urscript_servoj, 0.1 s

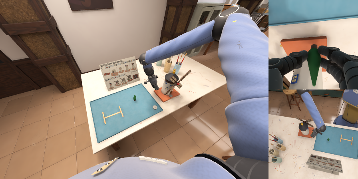R joints 105 24 -129 103 -77 -4 151, 762 -256 119, 9 -40 -91, 97 24 -1, 20, tips 0 -22 177, 15 19 178, -15 21 178. Torso joints 722. Base. Head -3 47. Camera 137 -9 777, 68 -3 -74, -5 -100 0
servoj([1.8384, 0.4204, -2.2459, 1.7945, -1.3495, -0.0784, 2.6412])
rq_move(222)
set_thumb([0.000, -0.022, 0.177])
set_index([0.015, 0.019, 0.178])
set_middle([-0.015, 0.021, 0.178])
set_torso([0.722])
set_base([0.000, 0.000, 0.0000])
set_head([-0.0476, 0.8213])

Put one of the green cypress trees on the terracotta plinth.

servoj([1.8068, 0.4250, -2.2446, 1.7171, -1.3703, -0.0448, 2.7180])
rq_move(247)
set_thumb([0.000, -0.011, 0.173])
set_index([0.015, 0.012, 0.175])
set_middle([-0.015, 0.010, 0.174])
set_base([0.000, 0.000, 0.0003])
set_head([-0.0449, 0.8211])
